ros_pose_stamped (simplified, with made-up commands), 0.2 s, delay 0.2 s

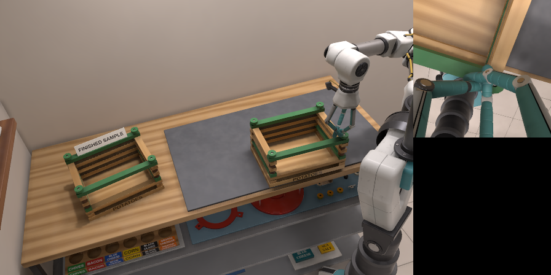R 274 -217 176, 2 1 -100, -72 -70 -2, 20, tips 0 4 193, -4 -21 191, 23 -5 189. Base. Camera -151 800 1144, 55 -50 -66, -74 -67 -11
pose: {position: {x: 0.2742, y: -0.2166, z: 0.1762}, orientation: {x: -0.921, y: 0.390, z: -0.006, w: 0.006}}
gripper: {position: 0.0195}
thumb: {thumb_x: 0.0000, thumb_y: 0.0039, thumb_z: 0.1928}
index: {index_x: -0.0040, index_y: -0.0207, index_z: 0.1915}
middle: {middle_x: 0.0229, middle_y: -0.0053, middle_z: 0.1892}
base: {forward: 0.0000, left: 0.0000, turn_left: 0.000}

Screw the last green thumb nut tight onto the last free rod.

pose: {position: {x: 0.2691, y: -0.2244, z: 0.2004}, orientation: {x: -0.938, y: 0.347, z: -0.003, w: 0.000}}
gripper: {position: 0.0328}
thumb: {thumb_x: 0.0000, thumb_y: -0.0256, thumb_z: 0.1995}
index: {index_x: 0.0263, index_y: 0.0055, index_z: 0.1994}
middle: {middle_x: -0.0212, middle_y: 0.0146, middle_z: 0.1999}
base: {forward: 0.0000, left: -0.0002, turn_left: 0.000}
